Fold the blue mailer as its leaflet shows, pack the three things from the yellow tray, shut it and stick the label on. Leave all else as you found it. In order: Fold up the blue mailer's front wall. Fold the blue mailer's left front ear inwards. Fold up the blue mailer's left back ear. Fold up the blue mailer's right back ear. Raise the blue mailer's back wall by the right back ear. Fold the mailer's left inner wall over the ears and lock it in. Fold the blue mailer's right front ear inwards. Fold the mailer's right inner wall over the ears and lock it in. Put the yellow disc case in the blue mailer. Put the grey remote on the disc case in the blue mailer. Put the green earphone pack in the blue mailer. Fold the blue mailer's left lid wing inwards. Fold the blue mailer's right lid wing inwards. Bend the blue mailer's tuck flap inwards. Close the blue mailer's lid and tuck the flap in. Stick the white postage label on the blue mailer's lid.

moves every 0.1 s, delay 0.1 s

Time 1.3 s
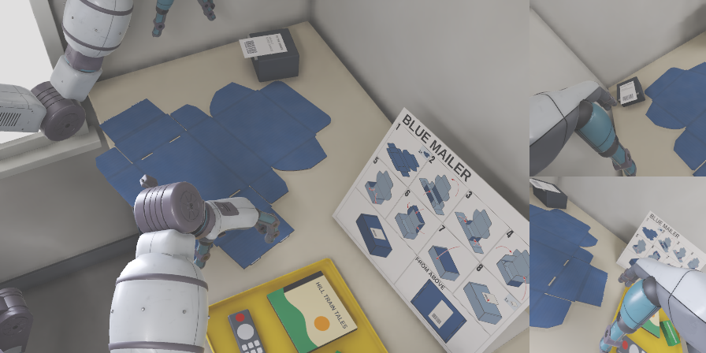C551 R489755417500600500586500550119t521486652i530630654m506630655e454733292 L454737567499600500413499450119t521513652i530370654m506370654e374774527

hold
L500501500
R500501500
Re498496499 L500501500e497498498
Re497493498 Le495496496
Re496490498 Le493495495
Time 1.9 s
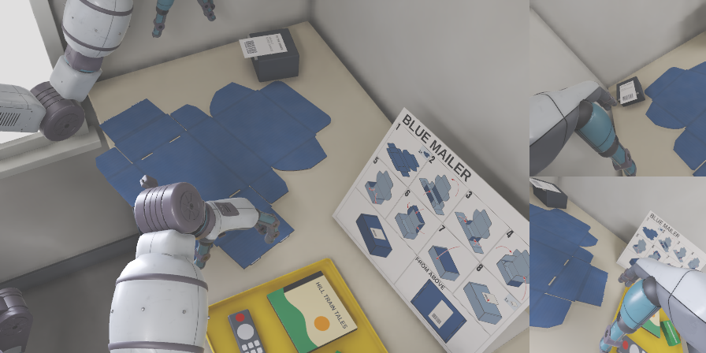C551 R489755417500600500586500550119t521486652i530630654m506630655e453732292 L454737567499600500414499450119t521513652i530370654m506370654e373773527

Re495490497 L500502500e492495494
R500501500e494489497 L500502500e491494493
Re494487497 Le490492492
R499502500e493485497 Le488491492
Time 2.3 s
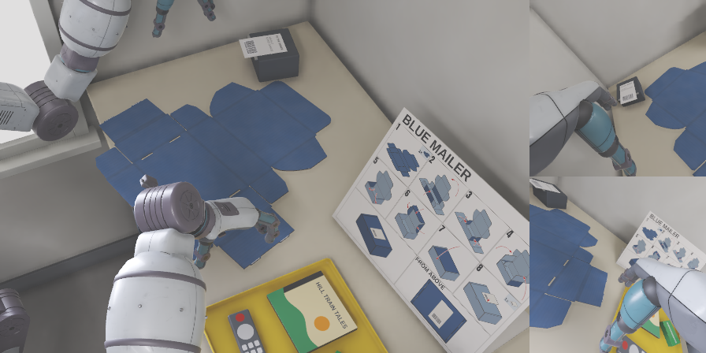C551 R489755417500600500586500550119t521486652i530630654m506630655e451727291 L454738567499600500414499450119t521513652i530370654m506370654e369771524

Re493484497 L500501500e487489491
Re492483497 L500502500e487488490
Re492483497 Le486487489
Re492482498 Le486486489
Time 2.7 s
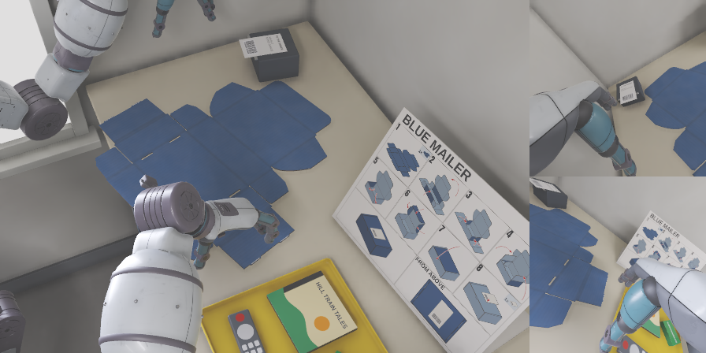C551 R489755417500600500586500550119t521486652i530630654m506630655e448721290 L454738567499600500413499450119t521513652i530370654m506370654e364766520

Re492482498 Le486485489
Re492483498 Le486484489
Re491483499 Le486483489
Re491483499 Le486482488
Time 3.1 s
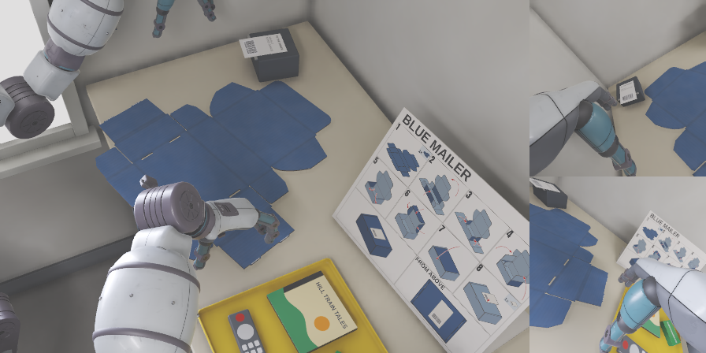C551 R489755417500600500586500550119t521486652i530630654m506630655e445714289 L454738567499600500413499450119t521513652i530370654m506370654e359759516

Re491482500 Le486481488
Re491483500 Le486480488
Re490483501 Le487479488
R500500500e491485501 L500500499e488481489
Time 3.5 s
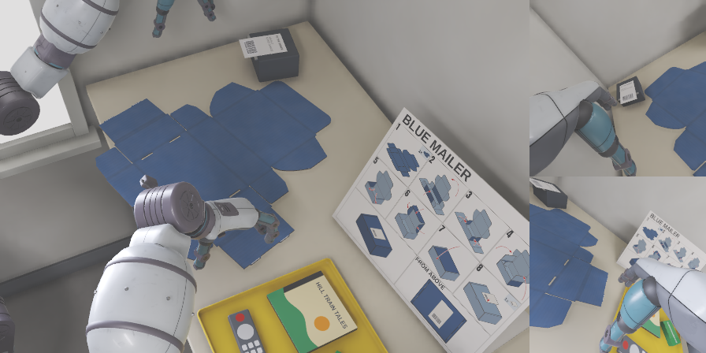C551 R489755417500600500586500550119t521486652i530630654m506630655e441707289 L454738567499600500413499450119t521513652i530370654m506370654e353751511

Re492488501 Le490483491
R499500500e494491501 L500500500e492487493
R500498500e495492500 Le495489495
Re497494500 L500497501
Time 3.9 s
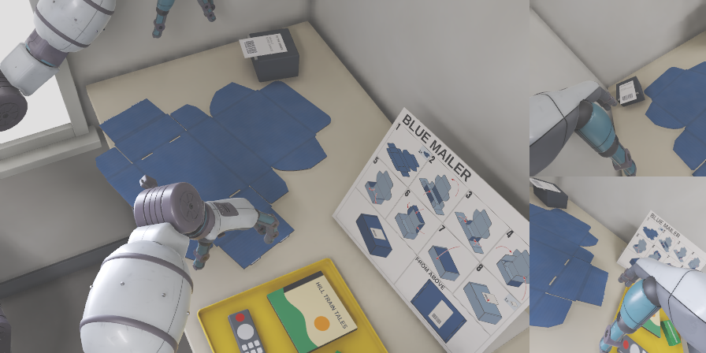C551 R489755416500600500586500550119t521486652i530630654m506630655e439702290 L454738567499600500413499450119t521513652i530370654m506370654e350745508

R501498500
hold
hold
hold
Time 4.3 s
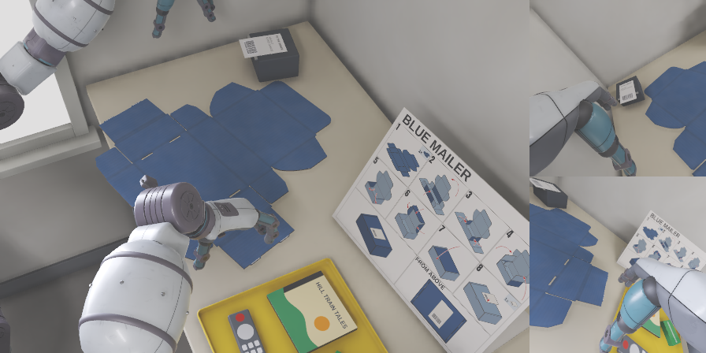C551 R489755417500600500586500550119t521486652i530630654m506630655e438702290 L454738567499600500413499450119t521513652i530370654m506370654e349745508

R500498500
hold
hold
hold
R500499501501500500500
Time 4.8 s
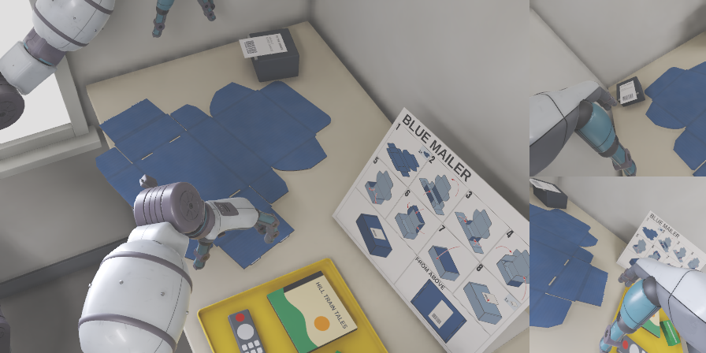C551 R489755416500600500586500550119t521486652i530630654m506630655e438702290 L454738567499600500413499450119t521513652i530370654m506370654e350744508

R498499504502501501500
R496499507504502503500
R494498510506502504500e500498501
R492498512508503505500e500497500
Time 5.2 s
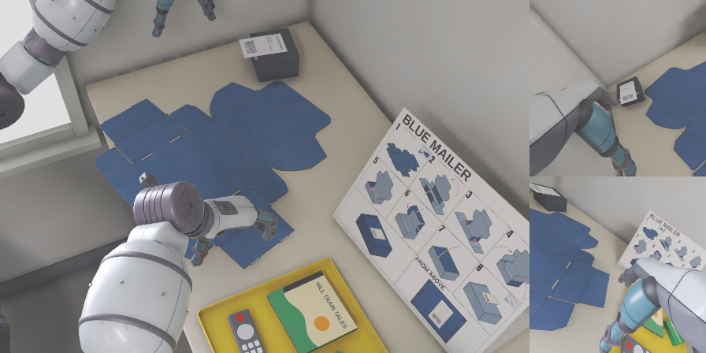C551 R487755420496600506588500548119t521486652i530630654m506630655e438702290 L454737567499600500413499450119t521513652i530370654m506370654e349744508

R490496515509504506500e500497501
R486498518511505509500e500501502
R486494521513506510500e501500501
R484494522514506512500e501501501
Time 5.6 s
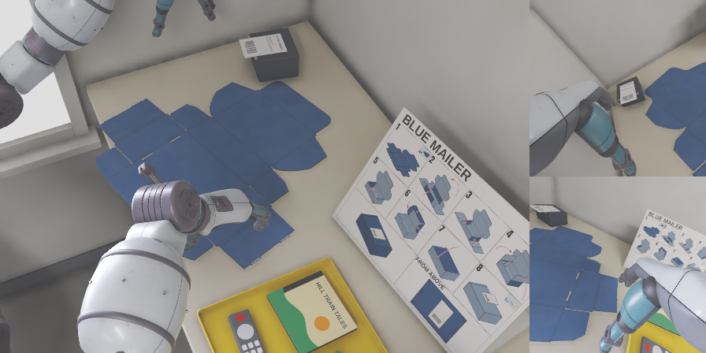C551 R481753428485596523591504542119t521486652i530630654m506630655e438702291 L454738567499600500413499450119t521513652i530370654m506370654e349743507

R482492524516507514500e501501501
R481488526517508515500e501500501
R479486528518509518500e501500502
R478484529519510520500e501501503
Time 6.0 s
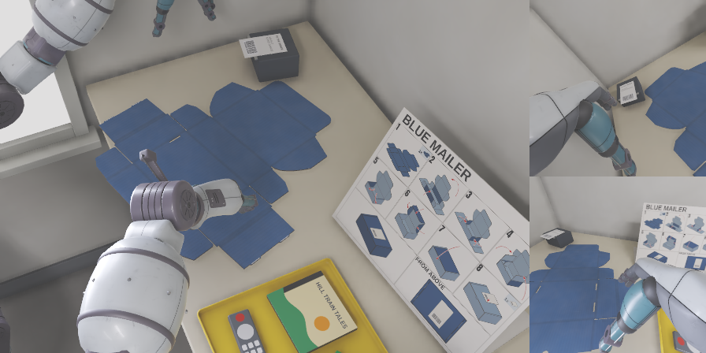C551 R472748440468582547593517534119t521486652i530630654m506630655e439702292 L454737567499600500413499450119t521513652i530370654m506370654e349744508

R478481529519511522500e501501502
R478479528519512524500e502501502
R479474528520512527500e502501503
R480473527520513530500e501501503
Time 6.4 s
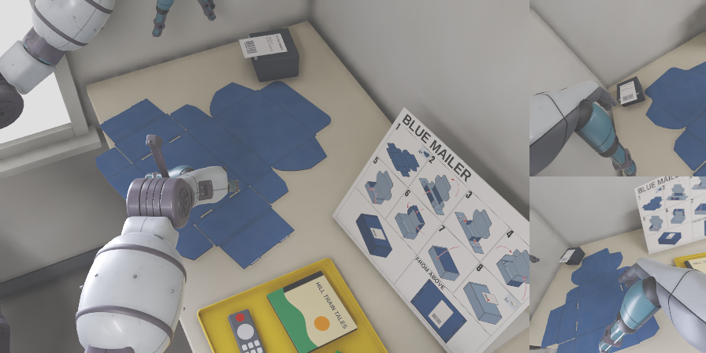C551 R464739451456557569589537526119t521486652i530630654m506630655e440703293 L454737567499600500413499450119t521513652i530370654m506370654e349744508

R482470525520513532500e501501503
R484468523519513533500e501501503 L500499500
R486469521519513536500e502502503
R489465520519513538500e502501504
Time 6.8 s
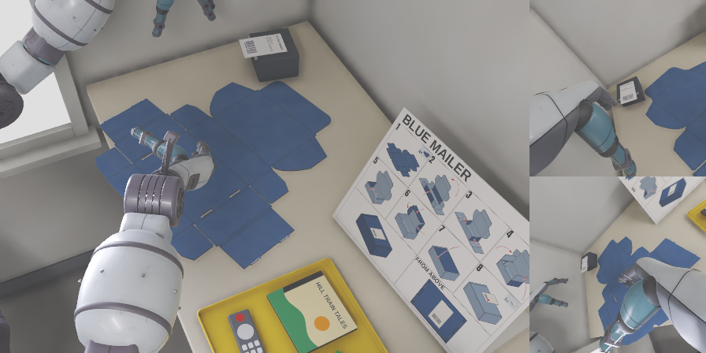C551 R456723463455507589565571526119t521486652i530630654m506630655e440703295 L454737567499600500413499450119t521513652i530370654m506370654e349744508

R493466517518512540500e502501504
R496465514517512541500e502501504
R499468511516511543500e502501504
R502470509516510545500e502501504
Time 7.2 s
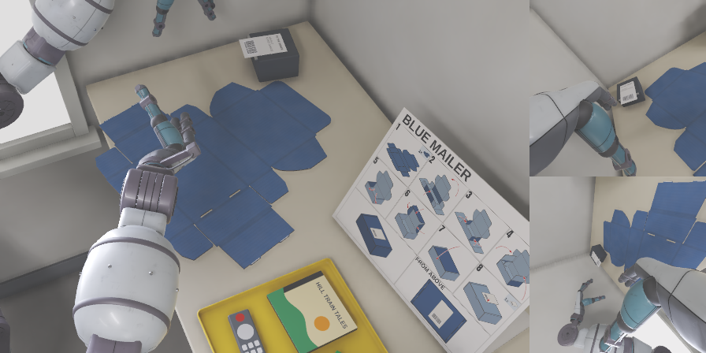C551 R456707469479465591521590539119t521486652i530630654m506630655e441704296 L454738567499600500413499450119t521513652i530370654m506370654e349744507

R505472507516509546500e502501504
R507476506516509546500e502502504
R509478504515508547500e503502505
R511481503515506547500e503501505
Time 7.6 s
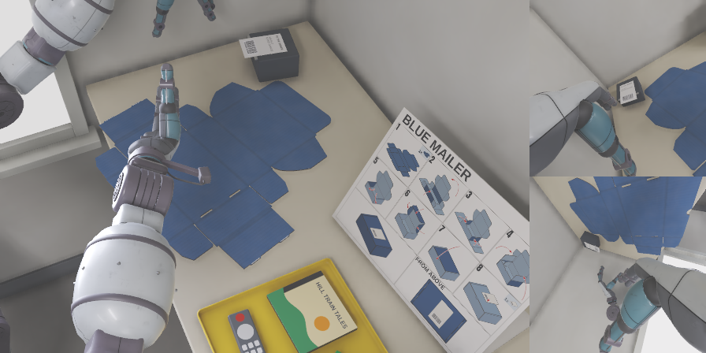C551 R461696470521446581470575558119t521486652i530630654m506630655e442705298 L454737567499600500413499450119t521513652i530370654m506370654e349744508

R512485501514505547500e502501504
R514488500514505547500e502501505
R513492500515504547500e501503505
R512496499515503545500e501504505
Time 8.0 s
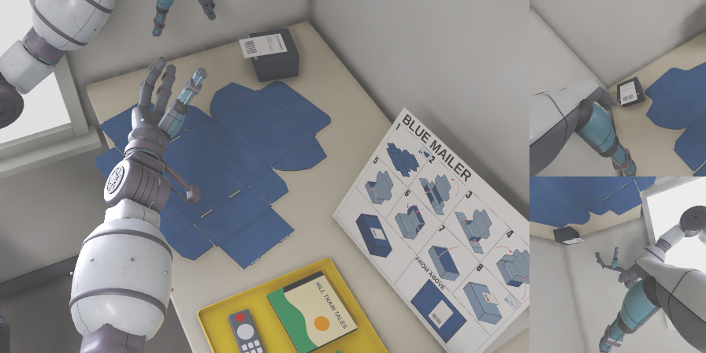C551 R469693470560457568438530573119t521486652i530630654m506630654e443705300 L454738567499600500413499450119t521513652i530370654m506370654e349744508

R512497499515503544500e501503505
R512500498515503543500e502502504
R511501498515503542500e502501505
R510504498515502540500e501502504
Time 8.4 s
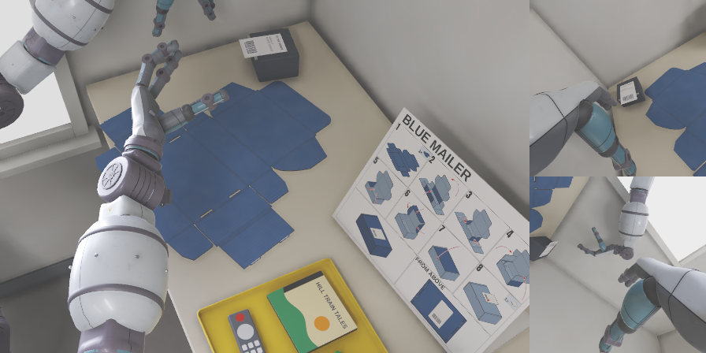C551 R474694469579483559438481576119t521486652i530630654m506630655e444705301 L454738567499600500413499450119t521513652i530370654m506370654e349744508

R509504498515502538500e501502504
R509507497515503536500e501502504
R508508497514503534500e502502504
R508507497514503532500e502501504
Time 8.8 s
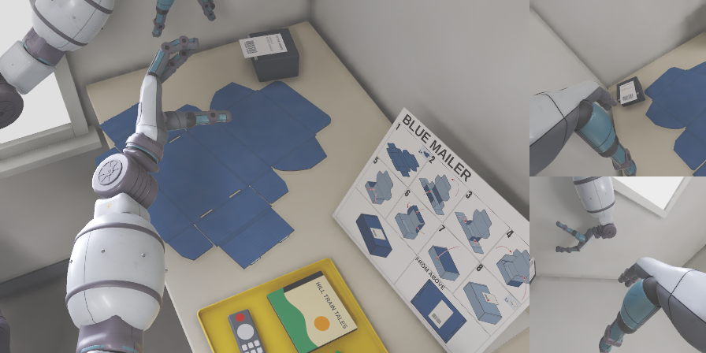C551 R478698467581516556466435568119t521486652i530630654m506630654e445706303 L454737567499600500413499450119t521513652i530370654m506370654e349744508

R507508497513503530500e502501504
R506507497513504527500e501500504
R505508497512504525500e501501504
R505507497512504523500e501501503
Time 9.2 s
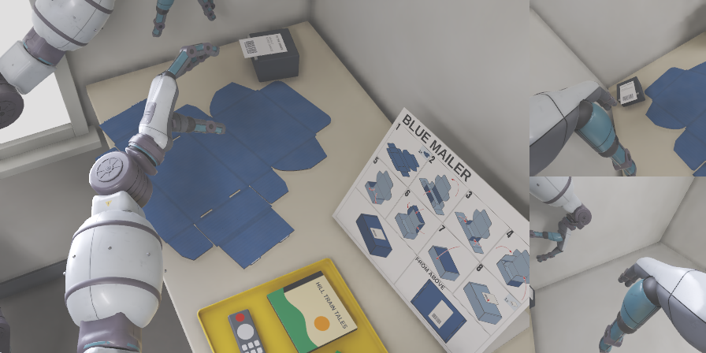C551 R480702466575534557494418556119t521486652i530630654m506630654e445706304 L454737567499600500413499450119t521513652i530370654m506370654e349743508

R504508497510504521500e501501503
R504506497509504518500e502500503
R503505497508503516500e501500502
R502507498507503514500e501501502
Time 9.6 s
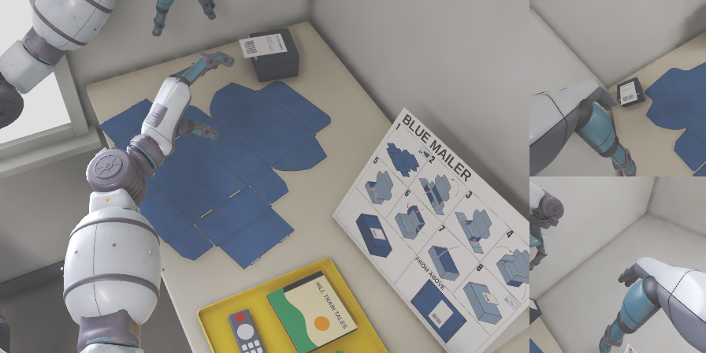C551 R481705465567546559520413544119t521486652i530630654m506630655e446706305 L454737567499600500413499450119t521513652i530370654m506370654e349744508

R502504498507503511500e501501502
R502503498505503509500e501500502
R501505499503502507500
R501501499502501504500
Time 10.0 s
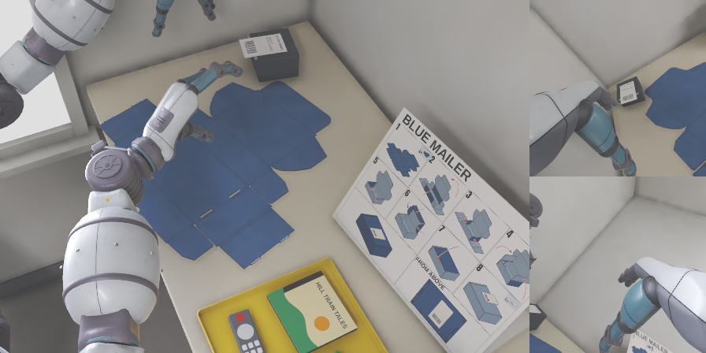C551 R482707464562550561535413536119t521486652i530630654m506630654e446706306 L454737567499600500413499450119t521513652i530370654m506370654e349744508

R500501500502500502500
hold
R500500500500500500500
hold
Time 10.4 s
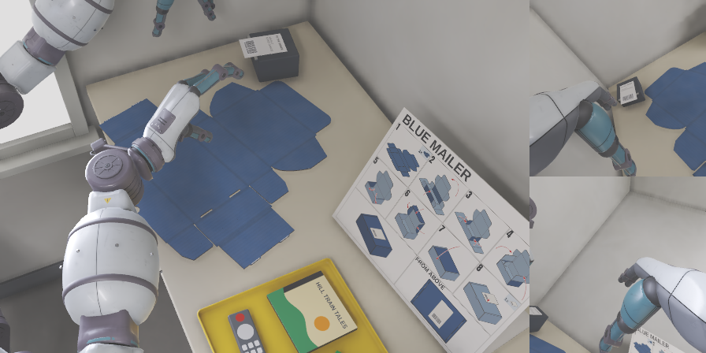C551 R482707464561550561535413535119t521486652i530630654m506630654e445707306 L454737567499600500413499450119t521513652i530370654m506370654e349744508

R500500500
hold
B499497502
B496489506
B492481510
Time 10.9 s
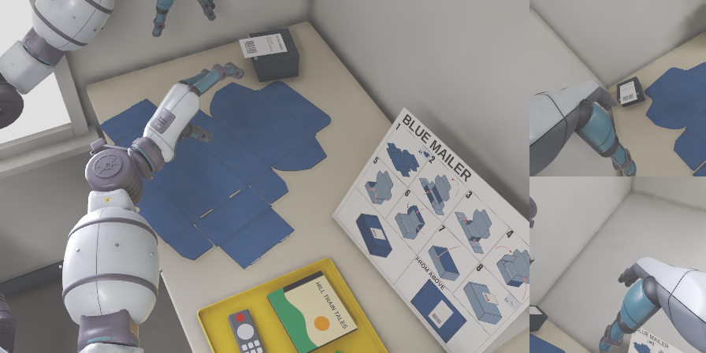C551 R482708465561550561535413536119t521486652i530630654m506630654e446707305 L453738567499600500414499449119t521513652i530370654m506370654e349744506

B490476512
B490477511
B493484508
hold
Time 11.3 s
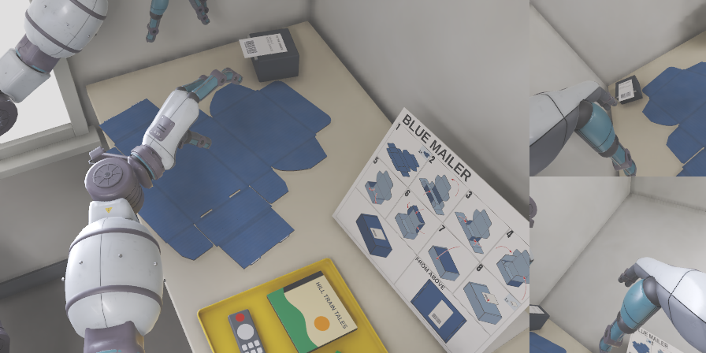C551 R481707458559550563534413536119t521486652i530630654m506630655e450707299 L450737560499600500415500447119t521513652i530370654m506370654e347744497

hold
B501500500
B500498501
B498497502
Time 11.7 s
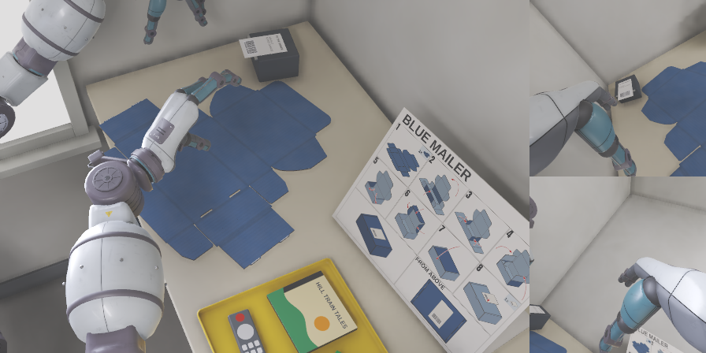C551 R481708460559550563534413537119t521486652i530630654m506630655e451707299 L449738562499600500415499447119t521513652i530370654m506370654e347744497

B497496502
B497494503
B498493503
B498493504
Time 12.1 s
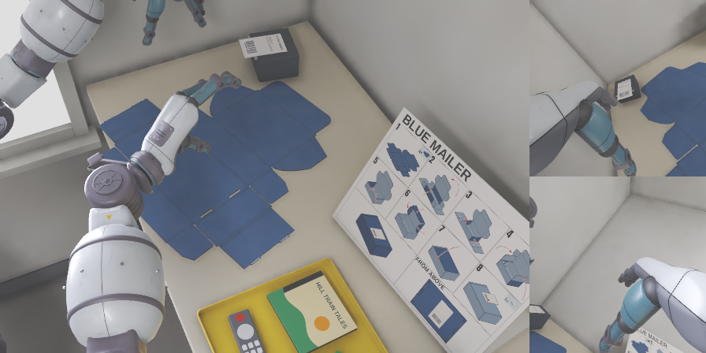C551 R481707458559550564534413537119t521486652i530630654m506630654e452707298 L448737559499600500416499446119t521513652i530370654m506370654e346744495

B497493504
B496492504
B496491504
B496491505
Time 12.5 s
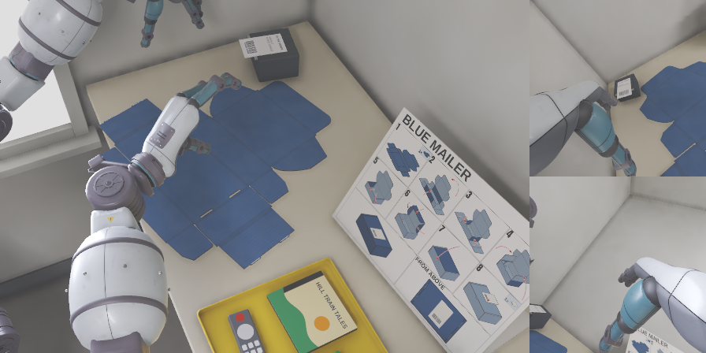C551 R481708456558550564533413537119t521486652i530630654m506630654e453707296 L447737557499600500416499445119t521513652i530370654m506370654e346744492

B496491505
B496490505
B496490505
B496489506
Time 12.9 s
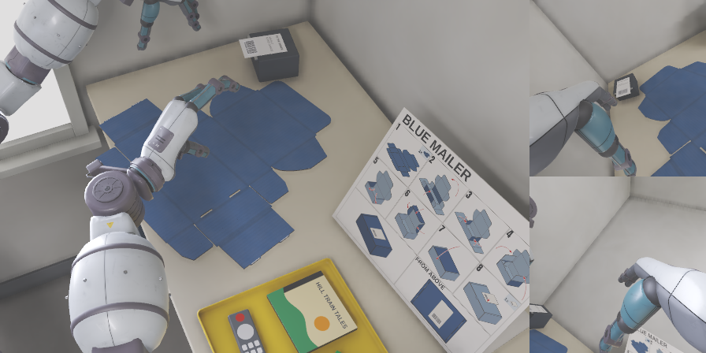C551 R481708455557550565533413538119t521486652i530630654m506630654e455707293 L445738555499600500417499444119t521513652i530370654m506370654e345744488

B496489506
B496489506
B495490505
B495490505
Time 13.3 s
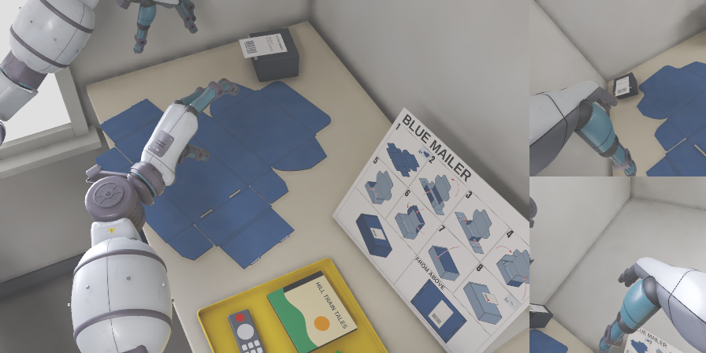C551 R481707452556550566532413538119t521486652i530630654m506630654e458707291 L443737552499600500418499442119t521513652i530370654m506370654e344744483

B496490505
B496490505
B496490505
B496490505
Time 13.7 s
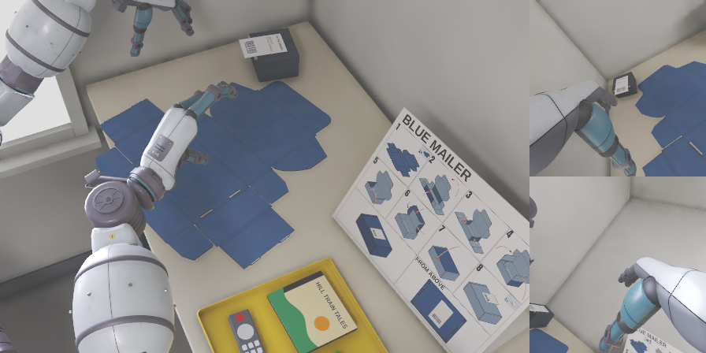C551 R480707450555550567532413539119t521486652i530630654m506630654e460707288 L442737549499600500419499442119t521513652i530370654m506370654e344744479

B496491505
B496492504
B497493504
B498493504
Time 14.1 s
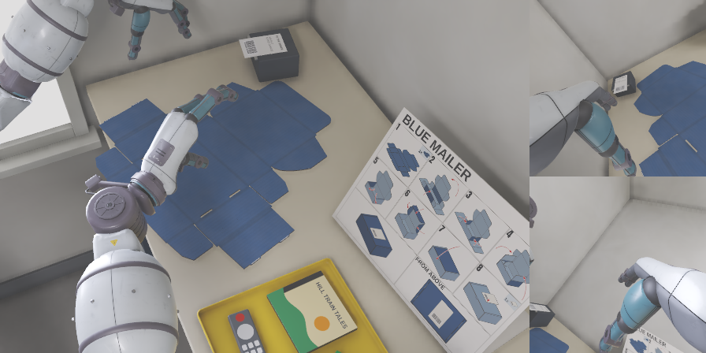C551 R480707448554550568531413539119t521486652i530630654m506630654e462707286 L440737547499600500420499440119t521513652i530370654m506370654e343744476

B498494504
B498494503
B498495502
B498496501
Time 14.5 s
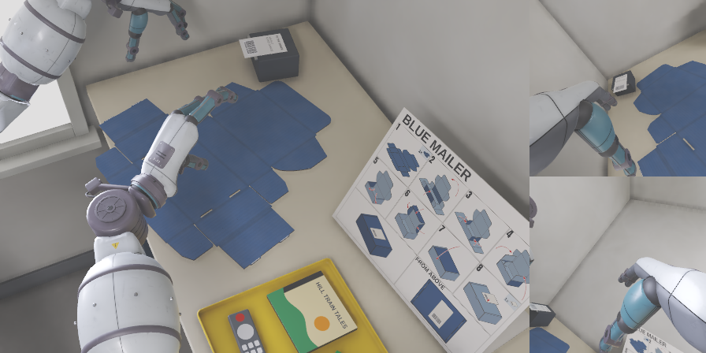C551 R480708447553550568531413539119t521486652i530630654m506630654e463707285 L439737546499600500420499440119t521513652i530370654m506370654e343744474

B498498501
B499498501
hold
hold
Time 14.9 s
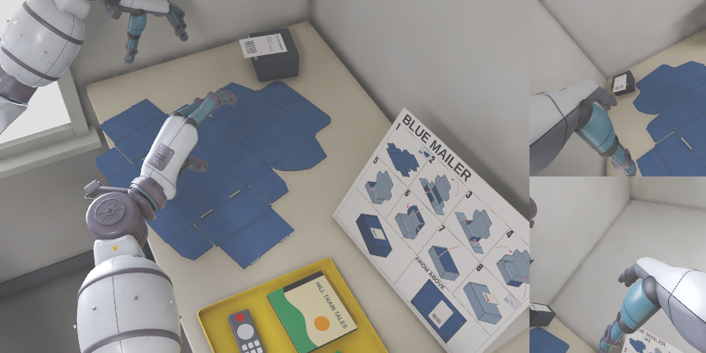C551 R480707446553550568531413539119t521486652i530630654m506630655e464707284 L439737545499600500420499439119t521513652i530370654m506370654e343744473

hold
hold
hold
hold
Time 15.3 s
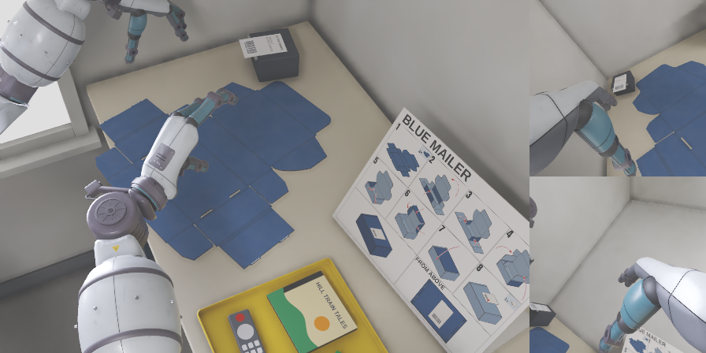C551 R480707446553550568531413539119t521486652i530630654m506630654e464707284 L439737545499600500420499439119t521513652i530370654m506370654e343744473

hold
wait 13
Re498504500
Re490515499
Re482527499
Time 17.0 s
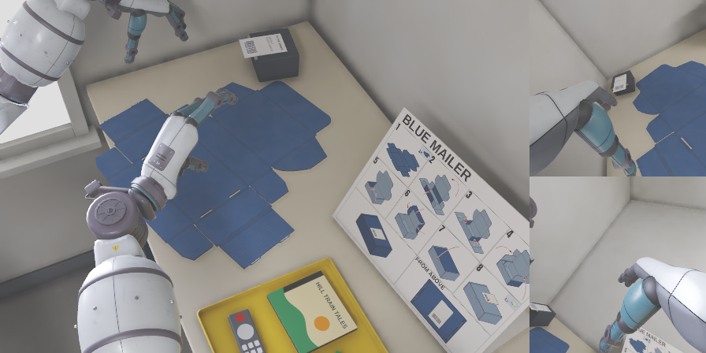C551 R480708447553550568531413540119t521486652i530630654m506630654e462709284 L439738545499600500420499439119t521513652i530370654m506370654e343744473

Re476532499
Re474534500
R501499499e473534502
Re472535504
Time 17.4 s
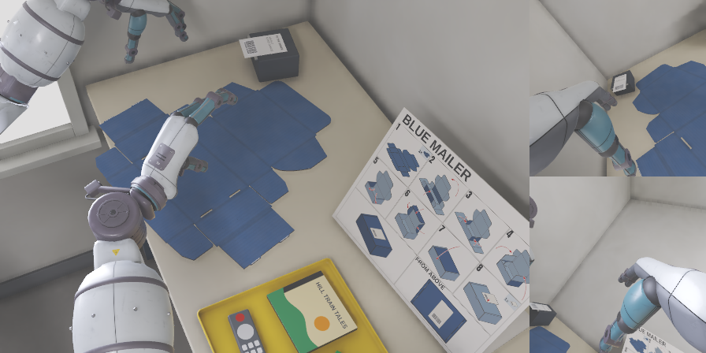C551 R480707447553550568531414540119t521486652i530630654m506630654e453722284 L439737545499600500420499439119t521513652i530370654m506370654e343744473

Re470535506
Re469533508
R500500499e468532509
R501501499e467532511
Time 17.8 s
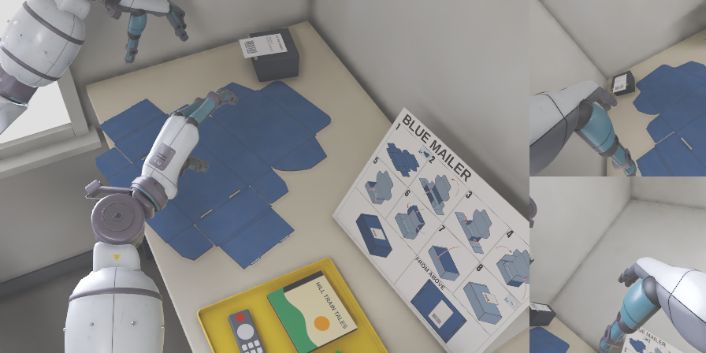C551 R480707447553550569531414540119t521486652i530630654m506630654e441735287 L439737545499600500420499439119t521513652i530370654m506370654e343744473

Re467531513
Re467529515
R500500500500501499500e467527515
Re467525516
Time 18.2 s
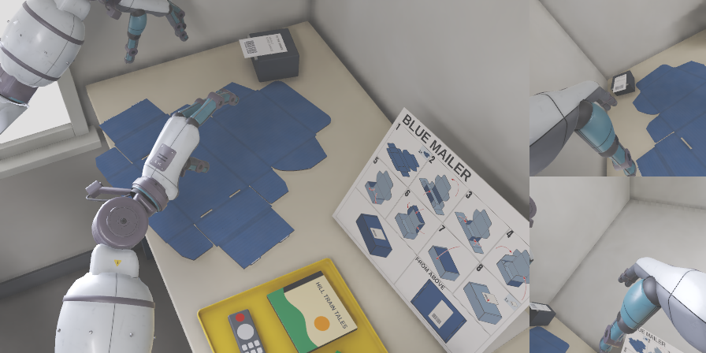C551 R480707447552550569531414540119t521486652i530630654m506630654e428747292 L439737545499600500420499439119t521513652i530370654m506370654e343744473

R500500499e467524517
Re468522518
Re469521519
R501500500e469518520
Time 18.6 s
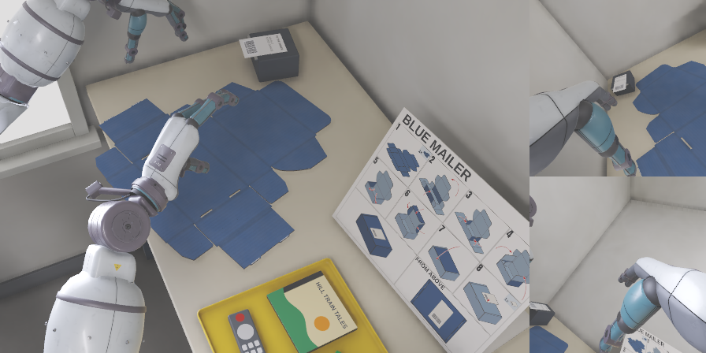C551 R480707446553550568530413540119t521486652i530630654m506630654e416755299 L439738545499600500420499439119t521513652i530370654m506370654e343744473

Re477513515
hold
hold
hold
